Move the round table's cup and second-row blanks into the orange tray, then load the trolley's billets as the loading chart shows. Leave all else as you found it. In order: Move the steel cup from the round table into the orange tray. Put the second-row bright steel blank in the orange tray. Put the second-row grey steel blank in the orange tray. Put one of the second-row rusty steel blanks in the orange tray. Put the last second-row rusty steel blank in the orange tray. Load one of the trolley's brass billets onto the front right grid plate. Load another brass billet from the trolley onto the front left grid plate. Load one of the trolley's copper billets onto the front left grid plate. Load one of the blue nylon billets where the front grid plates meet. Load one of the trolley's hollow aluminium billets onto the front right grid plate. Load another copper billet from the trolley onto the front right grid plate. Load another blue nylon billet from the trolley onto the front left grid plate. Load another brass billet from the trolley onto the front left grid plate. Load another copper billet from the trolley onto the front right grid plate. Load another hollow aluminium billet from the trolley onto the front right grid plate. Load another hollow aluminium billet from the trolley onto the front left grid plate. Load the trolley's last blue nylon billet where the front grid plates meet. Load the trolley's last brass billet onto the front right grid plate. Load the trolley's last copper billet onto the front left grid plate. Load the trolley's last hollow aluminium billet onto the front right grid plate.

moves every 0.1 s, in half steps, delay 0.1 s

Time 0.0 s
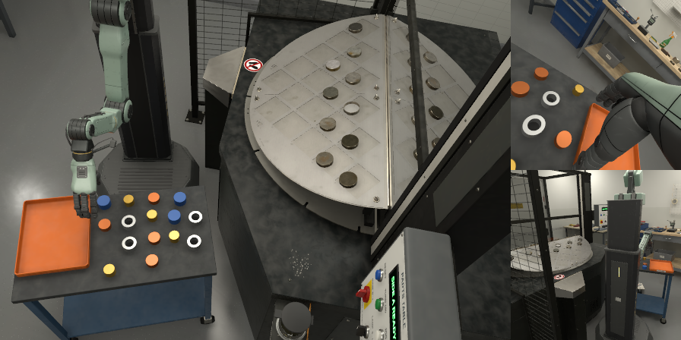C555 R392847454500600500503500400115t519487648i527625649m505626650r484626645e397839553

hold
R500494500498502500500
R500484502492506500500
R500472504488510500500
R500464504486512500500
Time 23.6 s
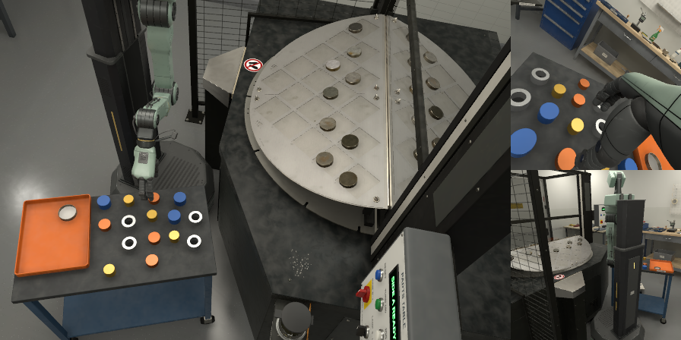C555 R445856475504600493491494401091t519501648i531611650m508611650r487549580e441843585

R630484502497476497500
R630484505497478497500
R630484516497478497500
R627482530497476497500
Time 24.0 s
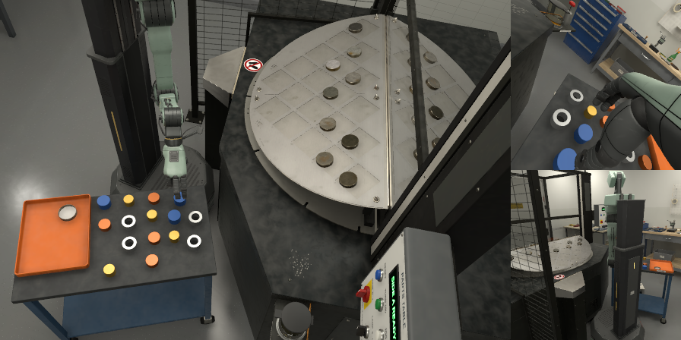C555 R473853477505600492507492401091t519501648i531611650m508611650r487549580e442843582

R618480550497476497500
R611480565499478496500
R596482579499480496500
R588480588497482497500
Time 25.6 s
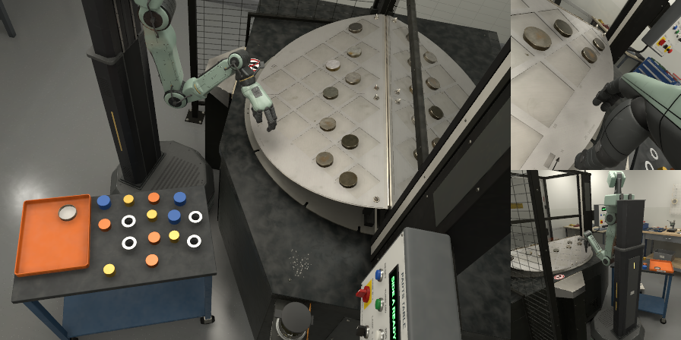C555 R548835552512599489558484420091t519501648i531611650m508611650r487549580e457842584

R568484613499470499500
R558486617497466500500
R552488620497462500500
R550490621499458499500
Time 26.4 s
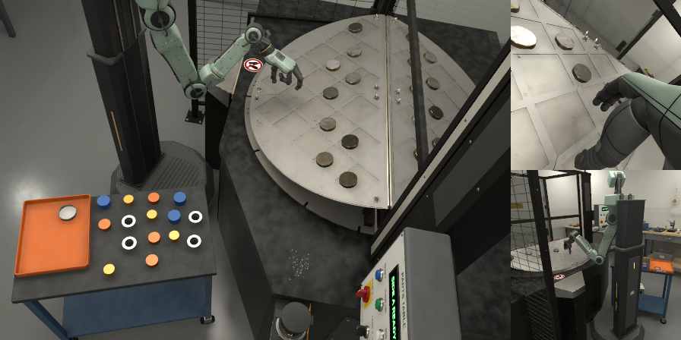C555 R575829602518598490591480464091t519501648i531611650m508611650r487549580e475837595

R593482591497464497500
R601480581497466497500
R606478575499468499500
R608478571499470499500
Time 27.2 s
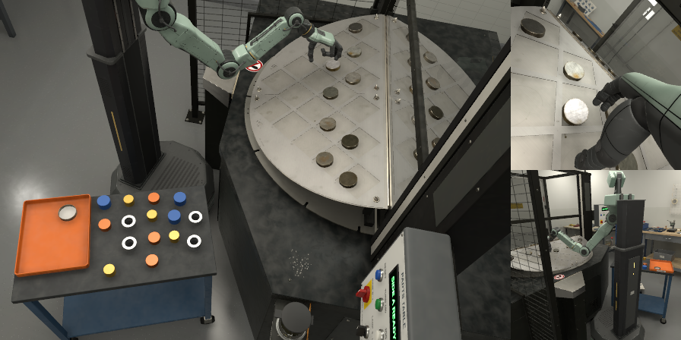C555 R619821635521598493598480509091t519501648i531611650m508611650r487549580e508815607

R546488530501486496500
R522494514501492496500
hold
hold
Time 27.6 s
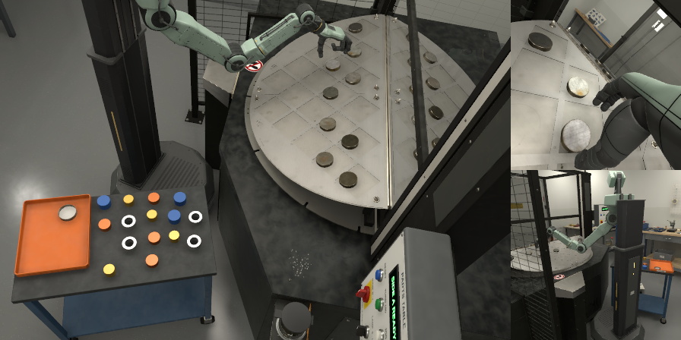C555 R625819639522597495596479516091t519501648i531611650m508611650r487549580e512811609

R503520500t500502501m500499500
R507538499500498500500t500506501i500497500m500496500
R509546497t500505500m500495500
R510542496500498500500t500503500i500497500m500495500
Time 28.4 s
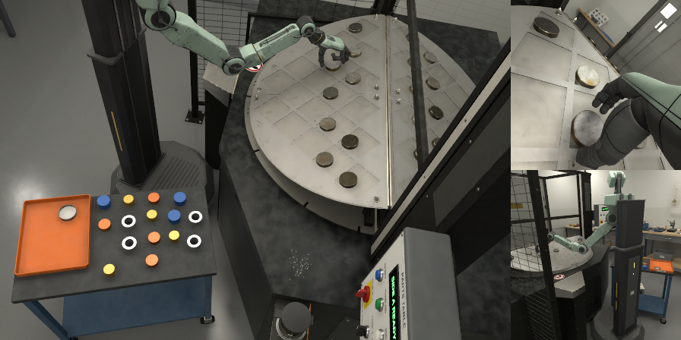C555 R628834638522597495596479517076t519508649i531605650m508602650r487549580e510814607

R503508500t500503500i500496500m500495500
Rt500503500i500496500m500495500
Rt500503500i500496500m500495500
Rt500503500i500496500m500500499
Rt500503500i500496500
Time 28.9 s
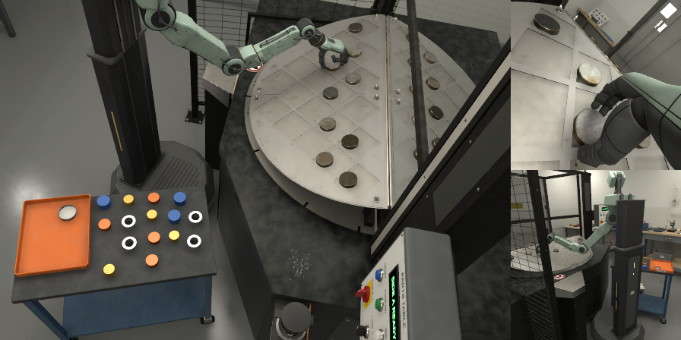C555 R629835638523597495596479517066t519513649i531598650m508597650r487549580e510814607

Rt500504500i500495500
Rt500504500i500500499
Rt500499500
R507496499t500503499i500498499m500499500r500500499
R516492496t500506499i500496500m500497500r500500496
R518494496
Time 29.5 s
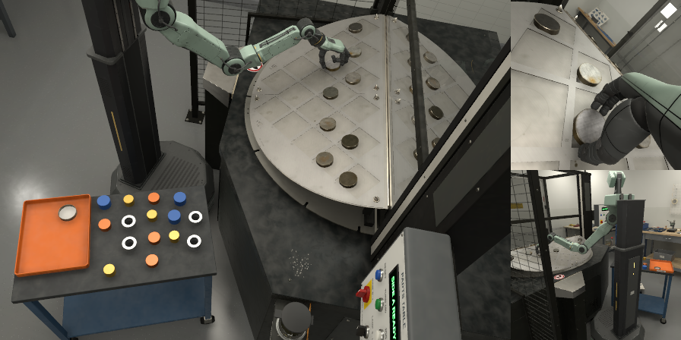C555 R629835638522597495596479517065t519513649i531597649m508597649r487549579e511812607

R517498497t500507500i500496501m500497500r500500496
R513508496t501507500i499496500r500500497
R509518497r500500497
R504518499r500500497
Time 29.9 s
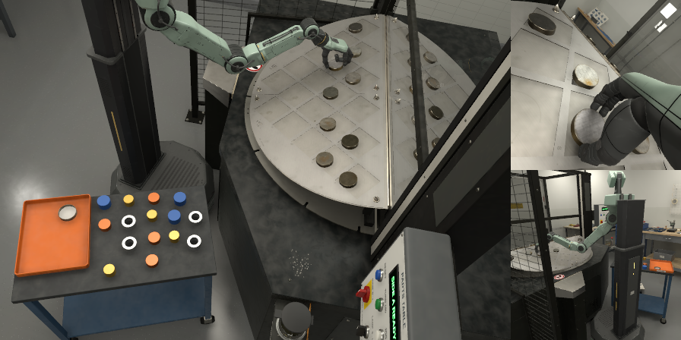C555 R632835638523597495596479517063t519514649i531596650m508595649r487549574e513811606

Rr500501497
hold
hold
R501510499t502518498i499493499m500495499r500501500
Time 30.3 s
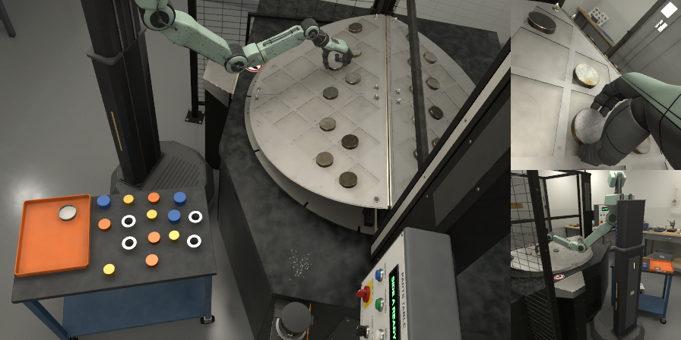C555 R633835638522597495596479517063t519514648i531596650m508595649r487550571e513810607

R500504500t503531495i499486498m500489497
Rt504541491i499481497m499484496r500501499
Ri498480497r500501498
Rt504541491i498479497m499484496r499501497
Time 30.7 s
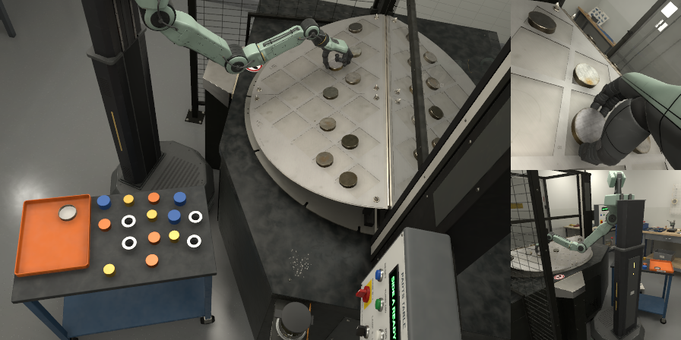C555 R632835638522597495596479517059t519516648i531595650m508593649r487551570e513811606

Rm500484496
R501502499499500499500
hold
hold
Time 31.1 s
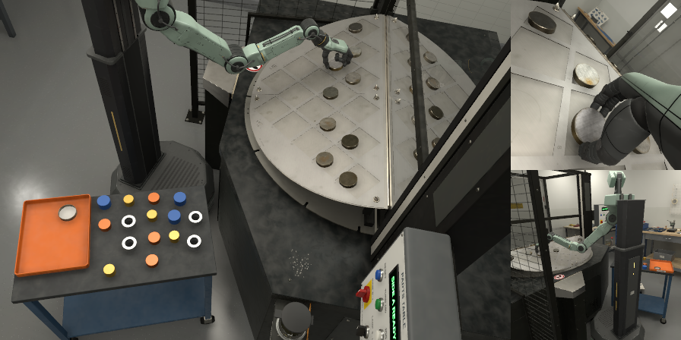C555 R632835638523597495596479517059t520516649i531595650m508593649r486551568e513811607

R496484501
R489464500
R465444487501504499500
R435440468503510500500
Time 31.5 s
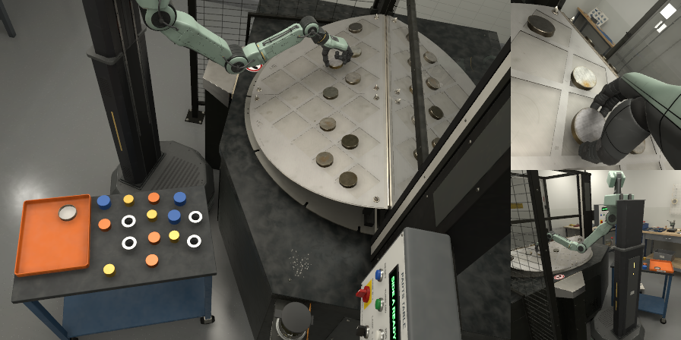C555 R629829636523597495596478516059t520516649i531595650m508593649r486551568e511812606

R415464449503516500500
R406494435501520501500
R404510429501520504500
R404510429503520503500
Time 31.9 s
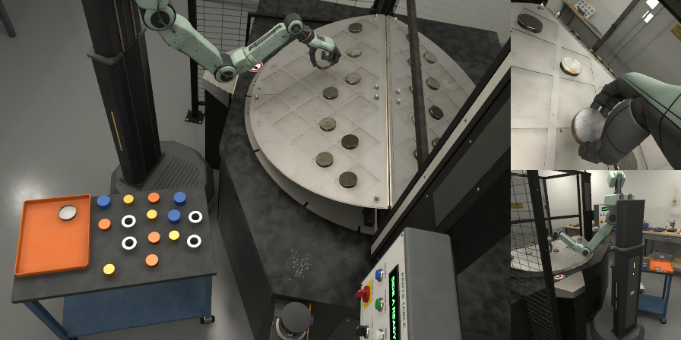C555 R609825623522597494597478503059t520516649i531595650m508593649r486551568e499824601

R402508428503522503500
R402508428501522504500
R406510424503522506500
R412510418503524506500
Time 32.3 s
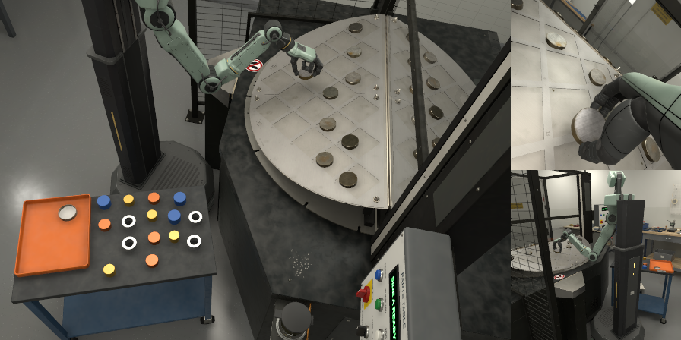C555 R588828607520598493597479486059t520516649i531595650m508593649r486551568e483834595

R418508412503524503500
R424508407503524503500
R431508400501526504500
R439506394501526504500
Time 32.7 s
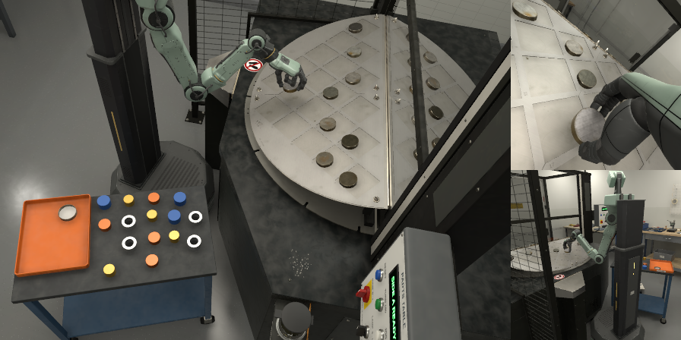C555 R571830587517598492593481468059t520516649i531595650m508593649r486551568e470839588

R445506392503526503500
R447506390503526503500
R444508393503526503500
R442510394503524503500
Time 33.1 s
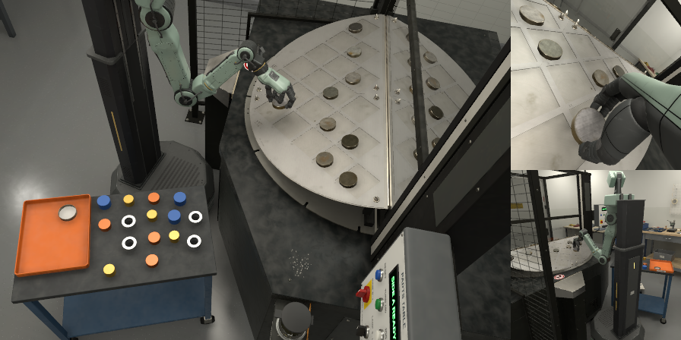C555 R559832564514599493585484451059t520516649i531595650m508593649r486551568e462841583

R438512396501522501500
R434516400500522503500
R428518403500520503500
R425520405501516501500
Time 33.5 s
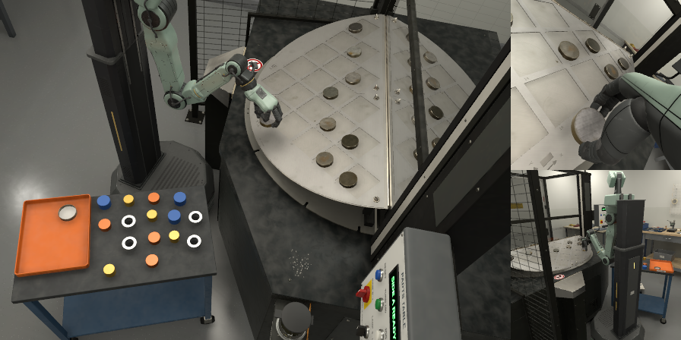C555 R545836541512599493577486438059t520516649i531595650m508593649r486551568e452843581

R424522407501516501500
R424522410499516501500
R424522413499514501500
R425522414500514503500
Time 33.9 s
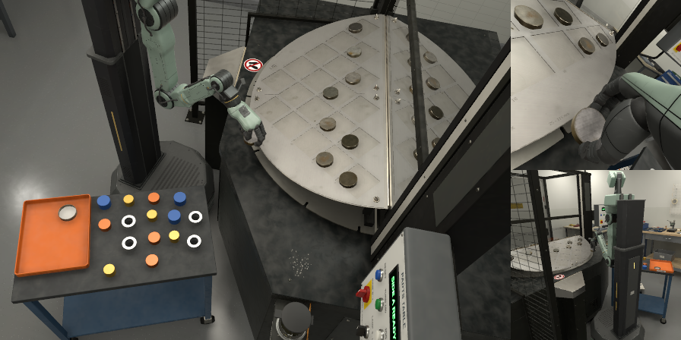C555 R526842519510599493569488429059t520516649i531595650m508593649r486551568e444843583

R424524413501514501500
R422524411501514501500
R422522411499516501500
R424522410499516501500
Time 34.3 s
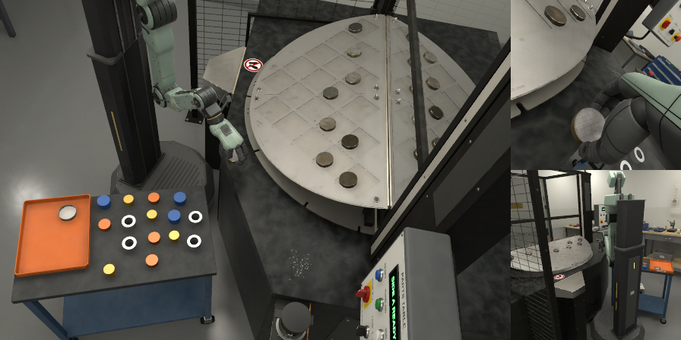C555 R511847502509599494562489422059t520516649i531595650m508593649r486551568e442843584

R421522412500514503500
R415522418500514503500
R408522428501516501500
R401520438501518501500
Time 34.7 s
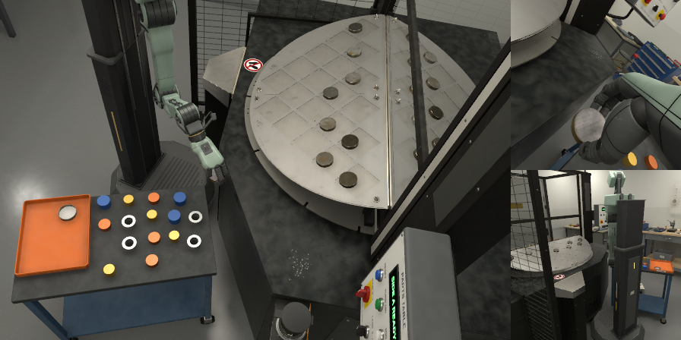C555 R492853484508600495554491416059t520516649i531595650m508593649r486551568e443843580

R392516452500518503500
R387516464500518503500
R383516477501518504500
R383514485503518503500
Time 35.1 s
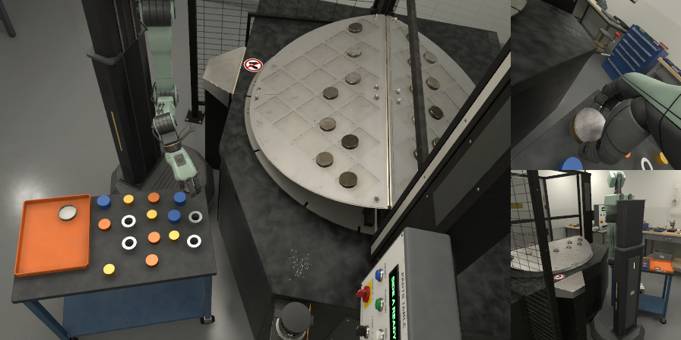C555 R467857476507600495542492410059t520516649i531595650m508593649r486551568e442843580

R383514488503518503500t503540490i497478496m500484496
R381514490501518504500
R381512490501518504500
R381512487503518503500
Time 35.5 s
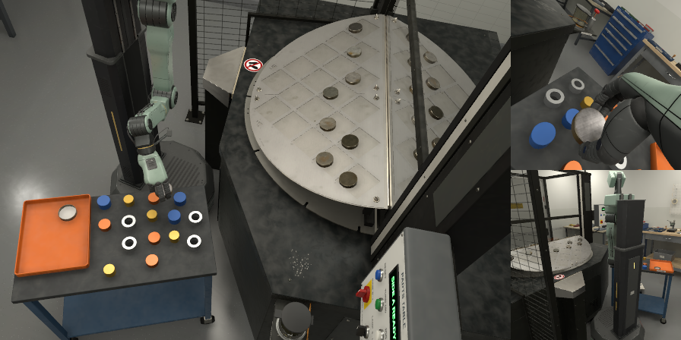C555 R441861473505600496529494405059t519516649i531596650m508594649r486551568e440843579

R383514483503520503500
R383516480504520504500
R384514473504520504500
R386514466503522503500
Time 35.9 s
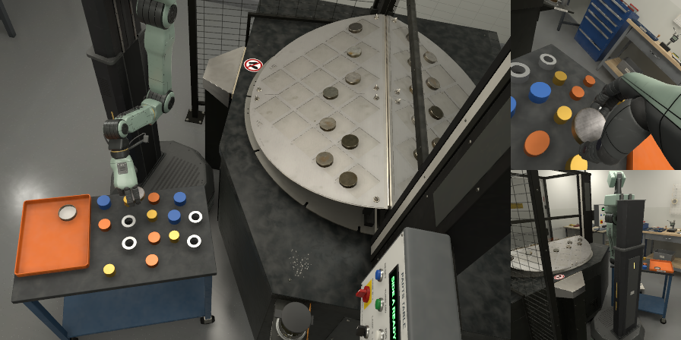C555 R415865469504600498515497401059t519516649i531596650m508594649r486551568e436842571

R389516460503522503500
R389518454504522504500
R392518449504524504500
R395516446501526504500
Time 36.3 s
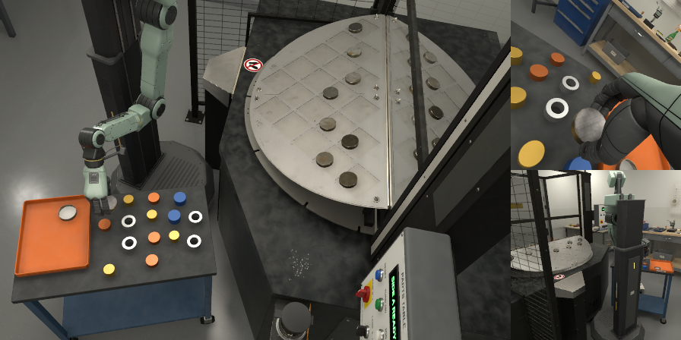C555 R390870459503600501498501400059t519516649i531596650m508594650r486551568e426839559

R395516443501526504500
R398520443501524504500
R409534452501520504500
R427550462501516504500
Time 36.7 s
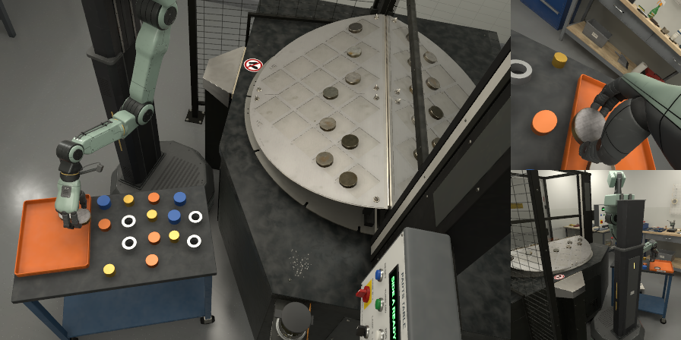C555 R368876448502600503481503402059t519516649i531596650m508594650r486551568e416833547

R459556478500510503500
R489550491
R501540499
R503528500
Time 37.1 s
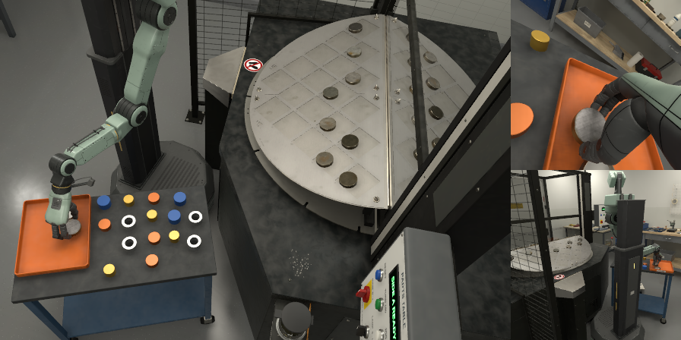C555 R363888445501600503476503403059t519516649i531596650m508594650r486551568e413831544

R503514500
hold
hold
Rt503532494i498482497m500487497
R500502500t501512499i499493499m500495499
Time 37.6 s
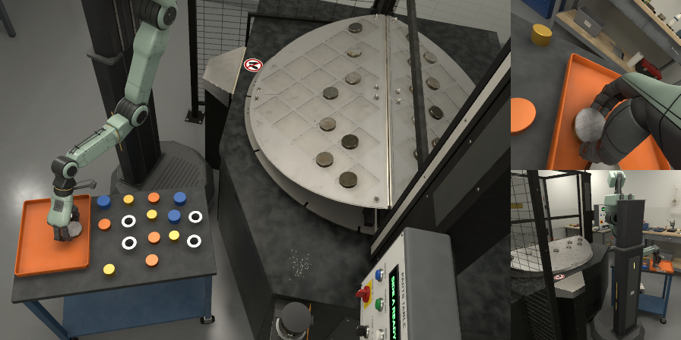C555 R363890445501600503476503403059t519516649i531596650m508594650r486551568e414831545

R500502500t500499500i500501500m500501500
hold
Ri500501500m500501500
R501498501t500500499m500501500
R501478501t500498500i500502500m500503500
